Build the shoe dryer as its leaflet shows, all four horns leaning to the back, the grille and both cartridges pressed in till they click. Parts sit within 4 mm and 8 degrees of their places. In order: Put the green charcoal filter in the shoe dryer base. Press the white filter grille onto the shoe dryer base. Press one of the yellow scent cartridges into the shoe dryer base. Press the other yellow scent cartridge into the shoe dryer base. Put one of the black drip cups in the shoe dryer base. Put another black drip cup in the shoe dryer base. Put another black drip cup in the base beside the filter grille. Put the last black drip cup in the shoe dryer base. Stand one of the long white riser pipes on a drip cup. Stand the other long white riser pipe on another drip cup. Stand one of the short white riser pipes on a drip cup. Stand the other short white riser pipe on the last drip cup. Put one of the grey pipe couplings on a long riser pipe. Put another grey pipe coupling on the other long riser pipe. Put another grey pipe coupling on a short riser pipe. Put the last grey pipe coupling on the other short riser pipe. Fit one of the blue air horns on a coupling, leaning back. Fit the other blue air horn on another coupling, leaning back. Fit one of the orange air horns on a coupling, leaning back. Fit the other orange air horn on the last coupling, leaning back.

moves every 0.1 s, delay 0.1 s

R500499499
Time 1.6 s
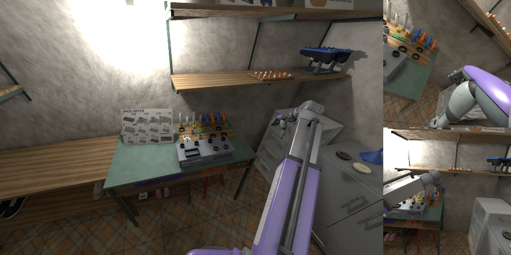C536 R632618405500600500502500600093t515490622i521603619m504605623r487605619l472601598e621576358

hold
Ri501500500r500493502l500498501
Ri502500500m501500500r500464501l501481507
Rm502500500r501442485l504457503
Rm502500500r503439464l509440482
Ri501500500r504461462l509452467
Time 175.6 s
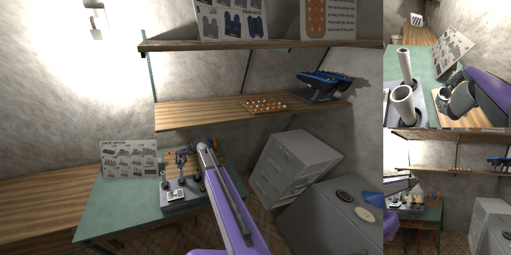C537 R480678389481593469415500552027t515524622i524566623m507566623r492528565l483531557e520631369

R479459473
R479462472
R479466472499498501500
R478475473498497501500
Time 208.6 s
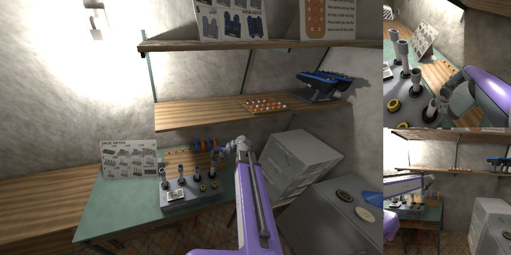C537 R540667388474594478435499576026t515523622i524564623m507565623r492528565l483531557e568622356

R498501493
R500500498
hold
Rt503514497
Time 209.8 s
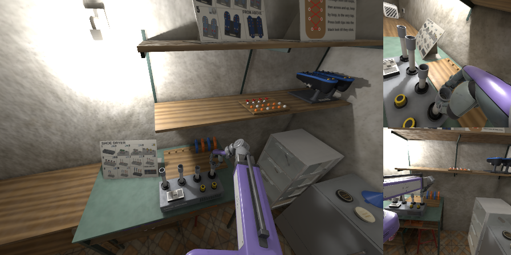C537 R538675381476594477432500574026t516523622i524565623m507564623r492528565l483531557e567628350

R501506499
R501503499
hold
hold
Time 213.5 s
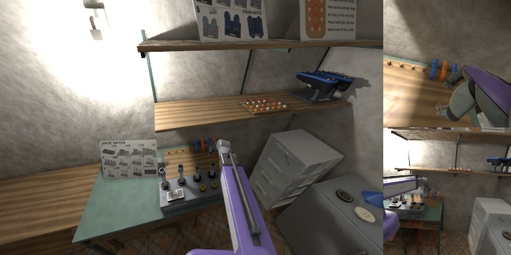C537 R533679416469595505516500599044t515518622i523577623m507577623r492532578l482532570e547631361

R490515519501519501500
R490515519501519501500
R491515519501519501500
R491515519501519501500
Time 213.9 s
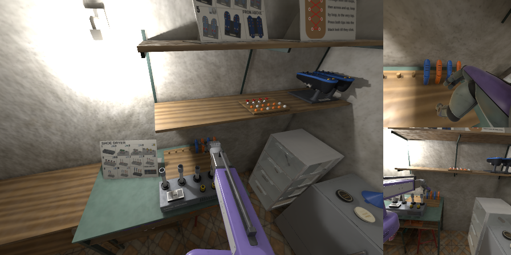C537 R529686425469594514542500591044t515518622i523577623m507577623r492532578l482532570e537636366

R490515519501519501500
R490515518502519501500
R490514518502519501500
R491514518502519501500
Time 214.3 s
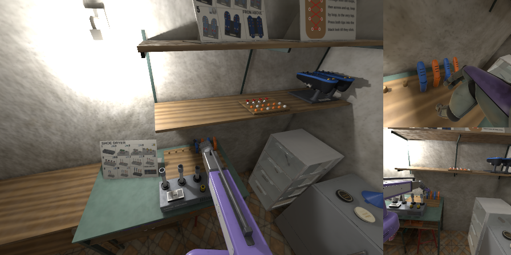C537 R526692433472594522562500578044t515518622i523577623m507577623r492532578l482532570e527642374

R491514518502519501500
R490514517502519501500
R490514517502519501500
R490514517502519501500
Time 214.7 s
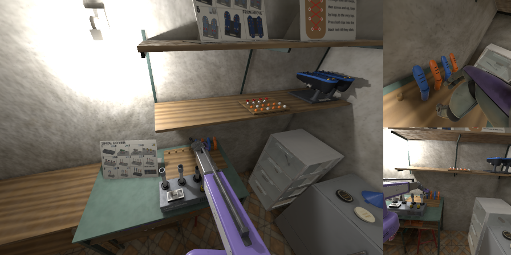C537 R518697444479592532583499556044t515518622i523577623m507577623r492532578l482532570e513647385

R491514517502519501500
R491513516502518501500
R493511514501515501500
R494508510501511500500
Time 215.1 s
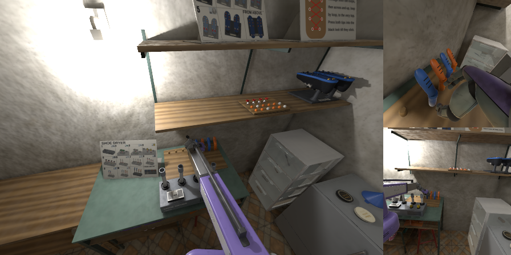C537 R514703451487591539595499532044t515518622i523577623m507577623r492532578l482532570e502653396

R497504505501507500500
hold
hold
hold
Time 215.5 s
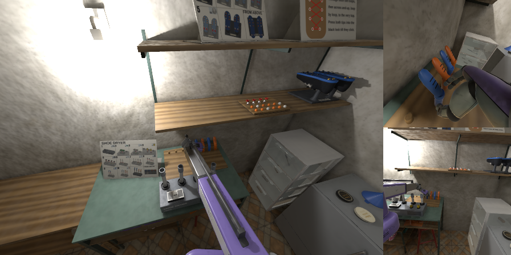C537 R512706454492591542598499521044t515518622i523577623m507577623r492532578l482532570e497656401

hold
R501505503t500503500i500497500m500496500
R501511505500499501500t500505500i500495500m500494500
R500513506m500494500
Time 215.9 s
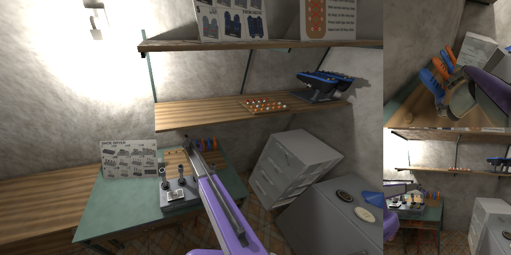C537 R512707455491591542598500521041t516519622i523576623m507575623r492532578l482532570e497656401

R500511505t499505500i500495500m500494500
R500507503t499504500i500496500m500494500
R501503501t500504500i500496500m500494500
Rt500505500i500495500m500494500
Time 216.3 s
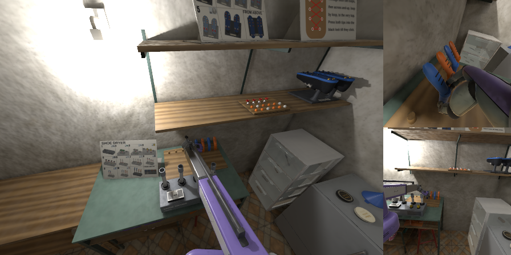C537 R512712457491591541598500522029t515524622i523570623m507567623r492532578l482532570e497661404

Rt500505500i500495500m500494500
Rt500505500i500495500m500494500
Rt500500499i500495499m500499499
R501498499t500502499i500498500m500497499
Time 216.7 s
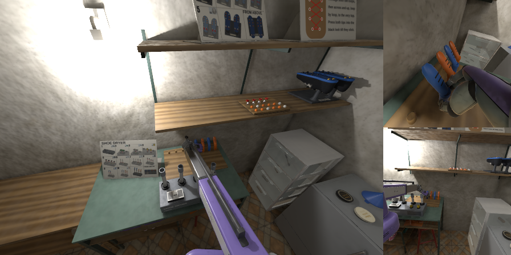C537 R512712457490591541598500522021t515527623i523565623m507563624r492532578l482532570e497661404

R500495499t501508498i500498500m499495498r500499499
R500492499t501513497i500497500m499492498r500499496l501500497
R500488500t502516496i499495499m499491497l502499496
R501485500t501514496i499494499r500499496
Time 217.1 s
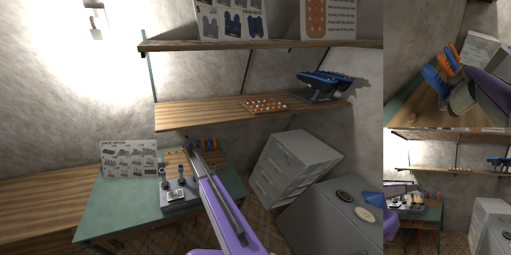C537 R512710457490591541598500522020t515528622i524564623m506563624r492531577l482532569e497660404

R501483500r500499496l502499496
R501484500r500499496l501499496
R501489500r500499496l501499496
Rr500499496l501499496
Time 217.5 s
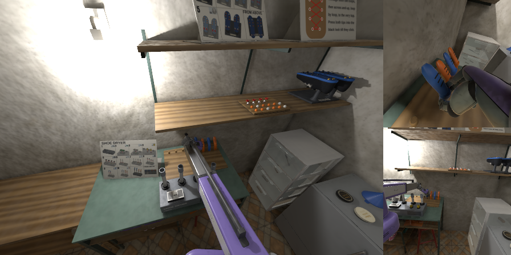C537 R511704458490591541598500522019t515528623i523563623m506562624r492530572l483530563e497655404

Rr500499496l501500497
hold
R500498498r500499496l500501499
R496494491
R492489483r500500496l500501499
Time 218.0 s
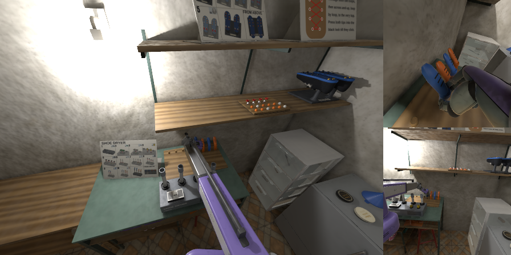C537 R511704458490591541598500522019t515528623i523563623m506562624r492529568l484530559e497654404

R487482473
R482478466
R479476463r499500497l500500499
R479476462499500500500
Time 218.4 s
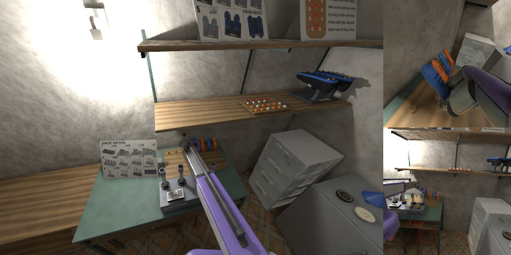C537 R506697448490590542598500522019t515528623i523563623m506562624r492529565l483531557e493649394

R481478465
R482480469
R487486477
R491490484
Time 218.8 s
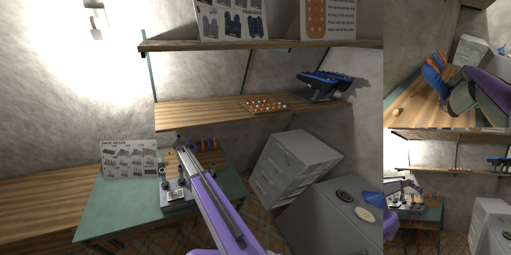C537 R498689434491591541598500522019t515528623i523563623m506562624r492528564l483531556e486641381

R496494492
R499497497
R501499499
hold
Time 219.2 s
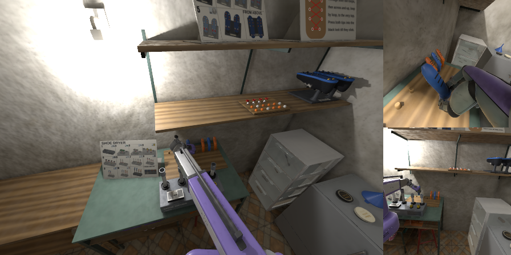C537 R499688428491591541598500521019t515528623i523563623m506562624r492528564l483531556e487640375

B500499500
B497491500
B493478500
B489467500
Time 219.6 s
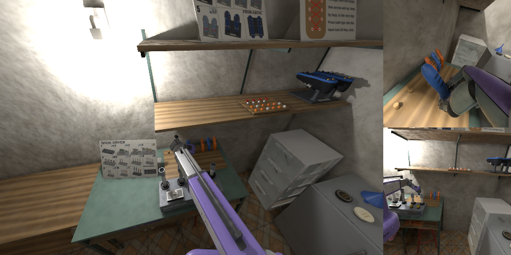C537 R497687429491591541598500522019t515528623i523563623m506562624r492528564l483531556e485638377

B489467500
B493478500
hold
hold
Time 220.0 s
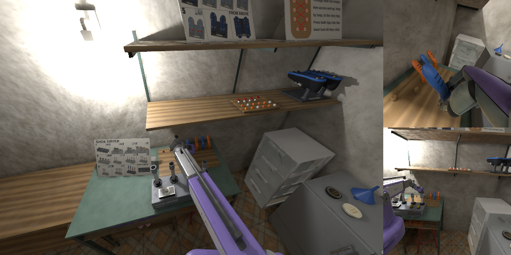C537 R494689425490591541597501523019t515528623i523563623m506562624r492528564l483531556e483642373

hold
hold
hold
R502492500504497503500
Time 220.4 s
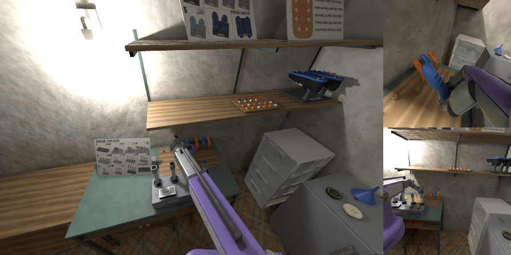C537 R497692425490591541598500522019t515528623i523563623m506562624r492528564l483531556e486644373

R502485501509494506500
R503480500512491508500
R503478499514490508500
R503478498514490509500
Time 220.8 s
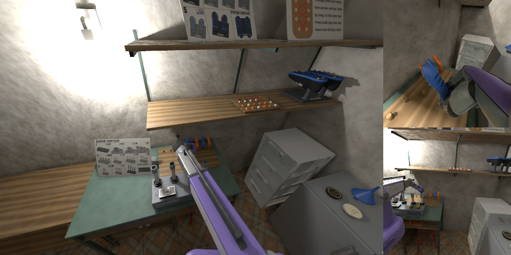C537 R496686426479584550595505532019t515528623i523563623m506562624r492528564l483531556e491642368

R501480497514489509500t500514496
R496485494511487510500
R490491490508486510500
R486496487505485510500
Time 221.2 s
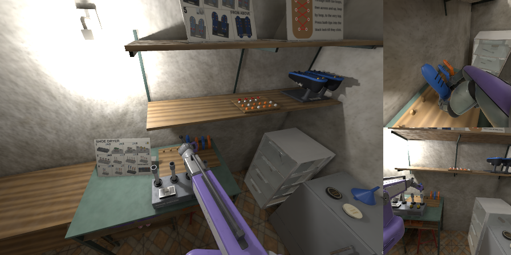C537 R494679425459571558587510548019t514528623i523563623m506562624r492528564l483531556e500640358

R482500484504484510500
R479502483503483509500
R477501483503483509500
R476499484505483510500
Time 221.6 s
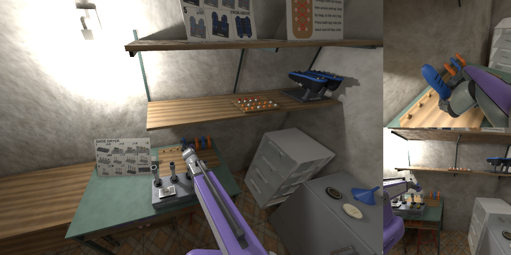C537 R485679419438561550572518567019t514528623i523563623m506562624r492528564l483531556e506642350

R476496485507484510500
R478492486508486510500
R480489488510489510500
R484487491511492509500
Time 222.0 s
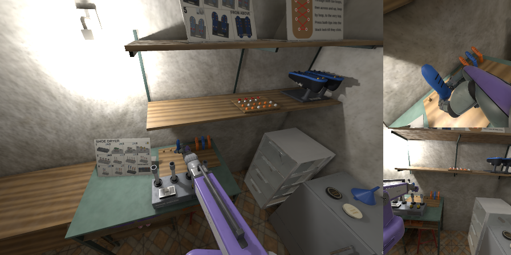C537 R475676413422547541554518582019t514528623i523563623m506562624r492528564l483531556e509645345

R488485493512496507500
R493485495512499506500
R495485497511501505500
R498488499508502503500
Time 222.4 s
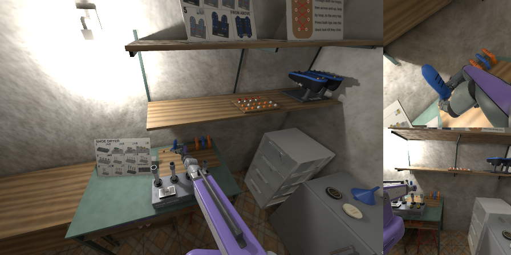C537 R470670411416532544549509587019t514528623i523563623m506562624r492528564l483531556e508649341

R499491499505502502500
R500492499504502502500
R501492499504504502500
R502489498505507501500
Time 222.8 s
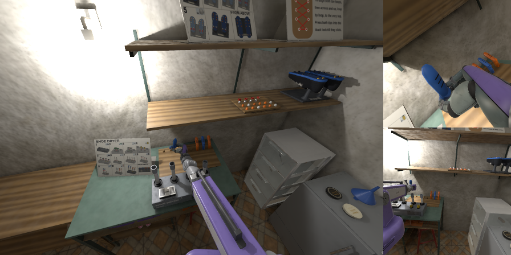C537 R469666411417526549551503586019t514528623i523563623m506562624r492528564l483531556e507649339

R503486498506511500500
R502485497504514499500
R501485495502515498500
R497486491498514497500
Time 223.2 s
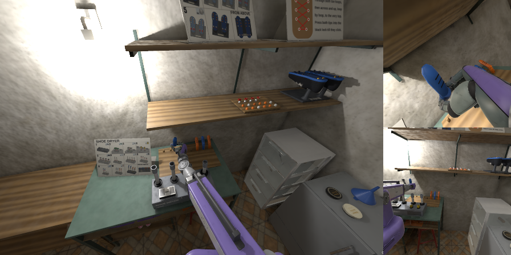C537 R470661410426522563564498576019t514528623i523563623m506562624r492528564l483531556e502648336

R492488487494514496500
R485491483489512496500
R478493479485509496500t502514495m500493497
R472493474483506495500
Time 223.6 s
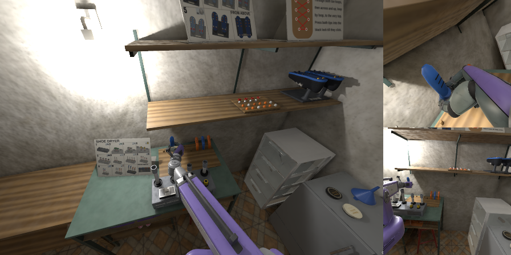C537 R468657406439531573576500564019t514528623i523563623m506562624r492528564l483531556e491641330

R467493471482504495500
R465493468481502495500
R466492467481502495500
R470489465483505494500
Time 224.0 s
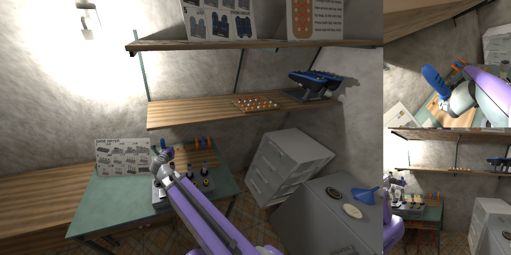C537 R453656392448556564582511557019t515528622i523563623m506562624r492528564l483531556e477629325

R475487465485508494500
R482488466488510493500
R490490467489512492500
R496493468490513491500
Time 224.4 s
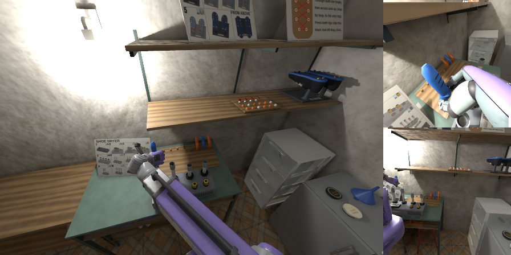C537 R445653379459571557588514546019t515528622i523563623m506562624r492528564l483531556e462617319

R499495471491513491500
R500497477493511492500
R501497484495508494500
R502498492
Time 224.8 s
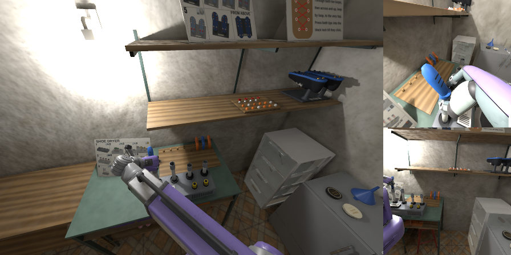C537 R444652367478582552595507529019t515528622i523563623m506562624r492528564l483531556e450613315

R502498498499502499500
hold
Ri499494499
R501499500
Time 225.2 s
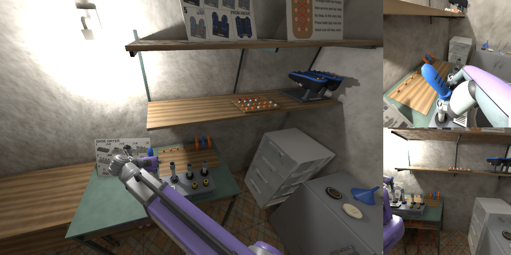C537 R445651365482584551597505525019t515528622i523563623m506562624r492528564l483531556e448612315

hold
R500500500
R500501501499502501500
R500504501
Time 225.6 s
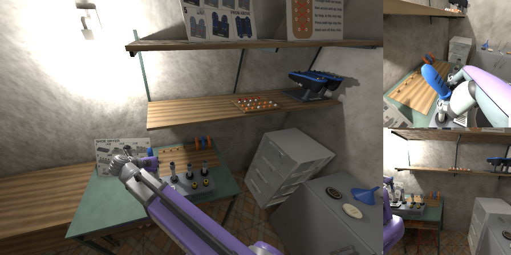C537 R444652365482584551597505525019t515528622i523562623m506562623r492528564l483531556e448612315

R501506501
R501508500501500500500
R501508499
R501508498502500501500
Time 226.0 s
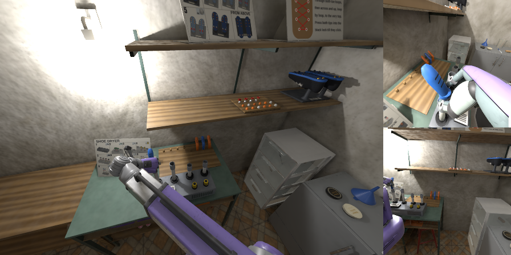C537 R444655365483584551597506523019t515528622i523562623m506562623r492528564l483531556e448614316

R501506498502500501500
R502504496506501502500
R503503493512501503500
R503502493512505504500
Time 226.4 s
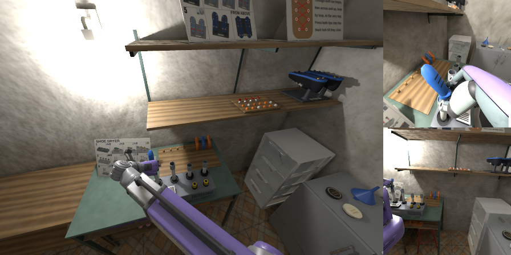C537 R444657364481580557597506523019t515528622i523562623m506562623r492528564l483531556e448618314

R501500496506512504500
R499500499501517504500
R499500500498519504500
R500499502494516502500
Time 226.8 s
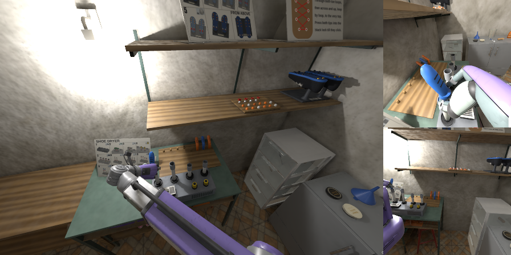C537 R445658363488574566599511506019t515528622i523562623m506562623r492528564l483531556e445621311

R499497505488508499500
R499497507486502497500
R500498507487499497500
R500499505491499498500
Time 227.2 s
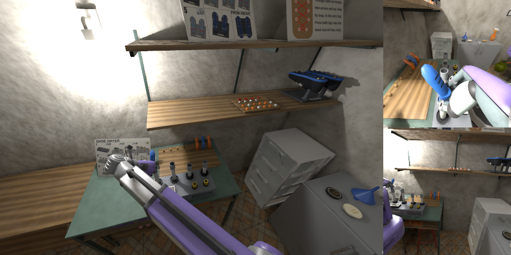C537 R444657364496583556599509493019t515528622i523562623m506562623r492528564l483531556e439617321

R500498502495499499500
hold
hold
hold
R502499501499497500500
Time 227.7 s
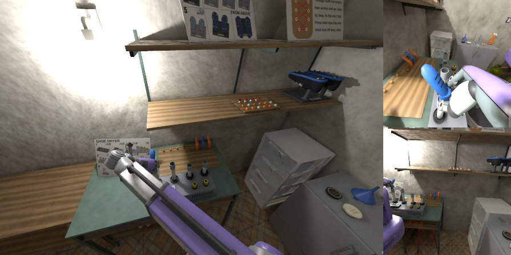C537 R444657365497587548600507494019t515528622i523562623m506562623r492528564l483531556e438615325

R502499502498494501500
R503499501498488501500t503515496m500494498
R503499500499484500500
R502499500499484500500
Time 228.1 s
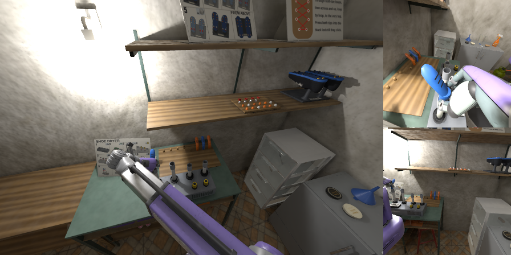C537 R444657366494588546600507500019t515528622i523562623m506562623r492528564l483531556e441615324

R501499501498486500500
R501499502497492499500
R501499502496497499500
hold
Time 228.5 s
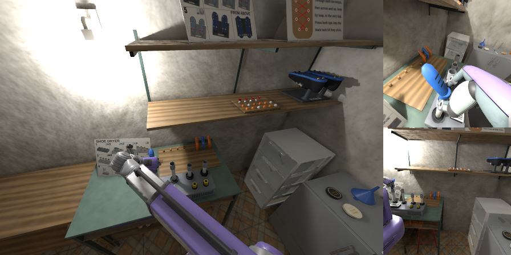C537 R444657366485590541597507522019t516528622i523562623m507562624r492528564l483531556e446614321

hold
hold
R502500499500499500500
R502500499500498500500
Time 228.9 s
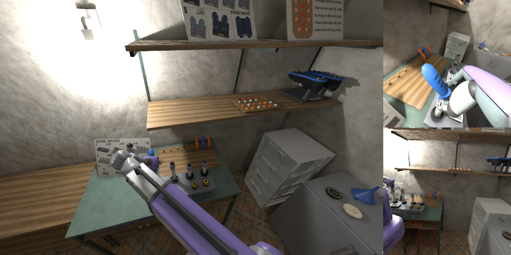C537 R444658366485591539597507522019t516528622i523562623m507562624r492528564l483531556e446614322

R502500499
R502500499499499500500t501515496
hold
R501499500
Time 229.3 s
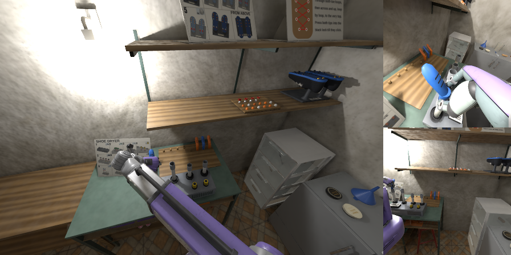C537 R444658366484591538597507524019t516528623i523562623m507562624r492528564l483531556e447614322

hold
hold
Rt501511497i499496499m500496499
Rt500504499i500499500m500498500r500500499
Rt500499500i500501500m500501500r500500499
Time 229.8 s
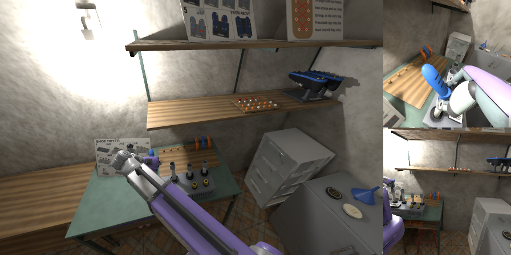C537 R444658366484591538597507524020t515528623i523562623m507562624r492528564l483531556e447614322

Rr499500500
Ri500501500m500501499r499500500
Rt500499500i500501500m500501500r500500499
Rt500497500i500503500m500503500r501500500
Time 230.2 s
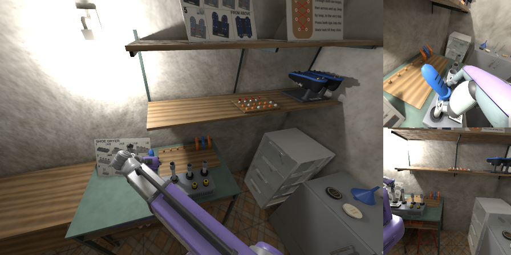C537 R444658366484591538597507524023t515526623i523564623m507563624r491528564l483531556e447614322

Rt500494499i500507500m500508500r500500503l500499504
Ri500508500m500509499r500499505l500499506
Rt500498499m499506499r499502508l500500507
Rt500501500r500501506l500500507
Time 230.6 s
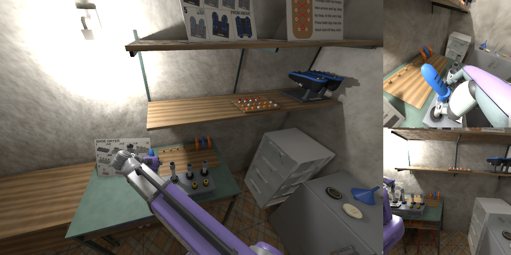C537 R444658366484591538597507524032t515522622i523569623m507569624r492528566l482530558e447614322

Rl500502508
Rr500501503
Rt500501500r500501503
Rl500501502
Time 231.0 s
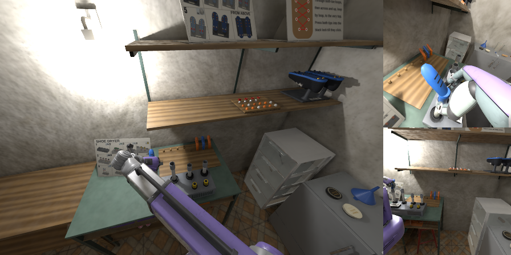C537 R444658366484591538597507524036t515522622i523573623m506573623r492529575l482531567e447614322

Rr500501502l500501502
Rl500501502
R501499499
R503497494
R506494489
R508490484
